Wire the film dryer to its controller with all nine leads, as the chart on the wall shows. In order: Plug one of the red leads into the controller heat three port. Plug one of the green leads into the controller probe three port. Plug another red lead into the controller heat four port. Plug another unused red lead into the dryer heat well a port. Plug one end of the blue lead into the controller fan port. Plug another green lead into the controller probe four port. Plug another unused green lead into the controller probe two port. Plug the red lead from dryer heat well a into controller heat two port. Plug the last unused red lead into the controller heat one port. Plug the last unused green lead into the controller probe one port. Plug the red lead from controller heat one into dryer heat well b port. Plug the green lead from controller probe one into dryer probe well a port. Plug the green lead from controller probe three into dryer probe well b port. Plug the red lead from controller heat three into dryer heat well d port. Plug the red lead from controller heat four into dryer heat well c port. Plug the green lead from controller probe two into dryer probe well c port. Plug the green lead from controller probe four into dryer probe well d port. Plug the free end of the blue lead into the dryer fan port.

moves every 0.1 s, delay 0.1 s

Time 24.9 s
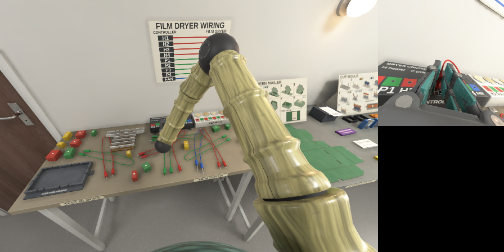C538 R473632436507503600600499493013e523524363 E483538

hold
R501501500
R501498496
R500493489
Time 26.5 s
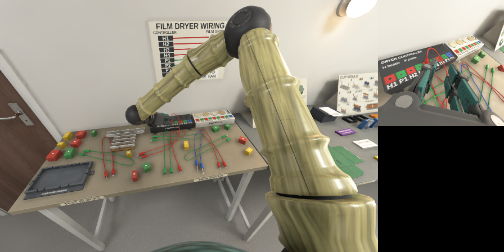C538 R472617415548564560578501437029e541511360 E483538

R489493494485519515500
R488498502486519516500
R488504508488519517500
R488510508489519517500
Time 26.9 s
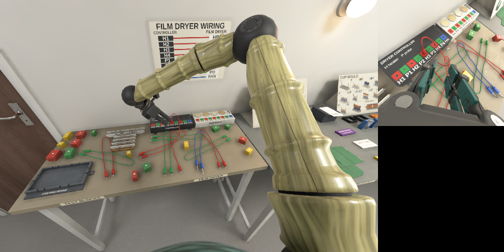C538 R468614413546582535560500420029e546515363 E483538

R489513506490519518500
R491516505491518519500
R493517505493518520500
R493517505494519521500
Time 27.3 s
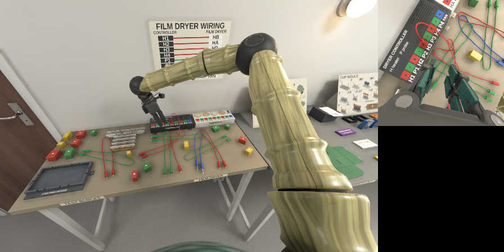C538 R463620416529595511536500407029e552526368 E483538

R492518505495518519500
R492520505497515517500
R492521505499511513500
R494519504499506507500
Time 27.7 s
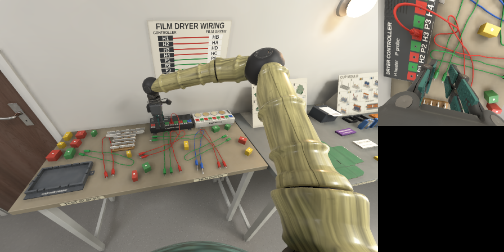C538 R460628418503600500511500401029e563535371 E483538

R496515504500502503500
R497510502
R499504501
R500501500
